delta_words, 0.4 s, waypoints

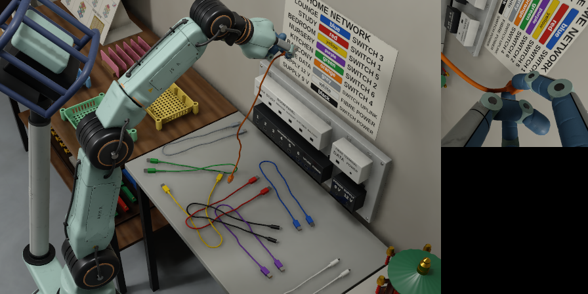R 158 834 1178, 68 62 40, 53 -79 32, 18, tips 0 29 103, 9 0 143, -13 -2 143. Base. Camera 1465, 0 70 72, 100 -1 0

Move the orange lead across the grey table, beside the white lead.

R right 88 down 16 near 114 tipaway 1 cw 10 tipright 1 close 2t500500499i479495487m518498490 B500500500
